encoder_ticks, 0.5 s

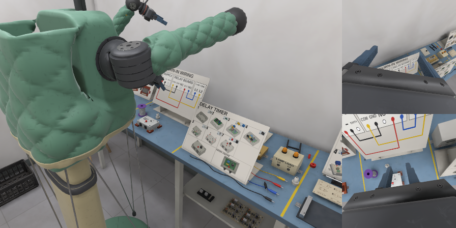R joints 101 10 -118 130 -130 84 130, 546 101 301, 58 -1 -81, -2 -100 -1, 37. L joints 50 46 -18 128 -118 83 16, 728 244 656, 74 -45 -50, -56 -82 -9, 110. Torso joints 870. Base. Camera -373 -815 840, 65 59 -49, 67 -74 -1
3200,2161,702,3532,572,3003,3532,37,2618,2576,1840,3509,705,2992,2231,110,870,0,0,2048

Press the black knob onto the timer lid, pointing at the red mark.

3253,2281,701,3546,621,2994,3499,37,2617,2576,1841,3509,706,2991,2231,110,870,0,0,2048
